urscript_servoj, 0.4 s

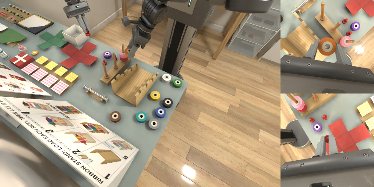R joints 122 58 -123 112 -52 23 -106, 505 -309 983, 12 44 -89, 97 -26 0, 11. L joints 111 11 -102 113 -58 -6 -36, 500 -23 990, 29 -35 -89, -77 -64 0, 47. Torso joints 682. Camera 903 304 1437, -45 -29 -84, -58 81 3
servoj([2.1299, 1.0069, -2.1514, 1.9462, -0.9074, 0.4020, -1.8547]) # right
rq_move(231) # right
servoj([1.9407, 0.1960, -1.7806, 1.9765, -1.0175, -0.0977, -0.6351]) # left
rq_move(146) # left
set_torso([0.682])

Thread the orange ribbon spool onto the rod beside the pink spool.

rq_move(255) # right
servoj([1.9481, -0.0080, -1.7322, 1.9402, -1.0522, -0.1228, -0.4995]) # left
rq_move(167) # left
